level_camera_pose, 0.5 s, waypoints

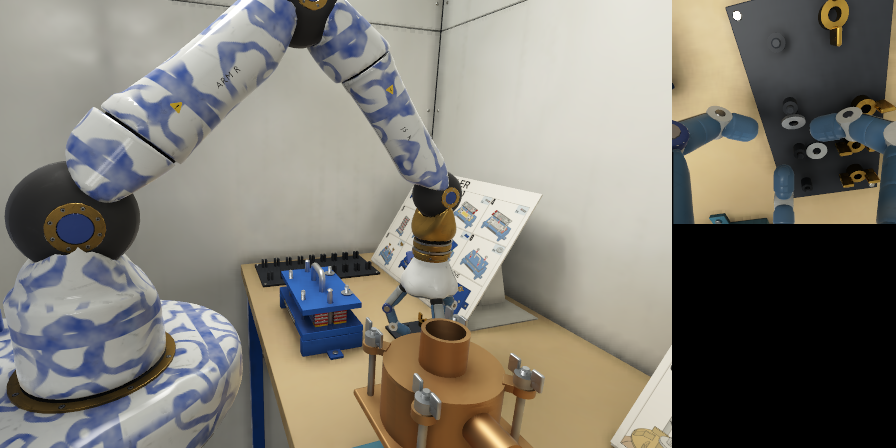R 157 350 588, 0 100 0, 92 0 -39, 46, tips 0 -31 133, 27 15 133, -27 15 133. Base. Camera 1232, 1 25 97, 100 -2 0
R539588397500600500592500461046t500500500i500500500m500500500 B500500500

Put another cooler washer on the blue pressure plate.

R539594397
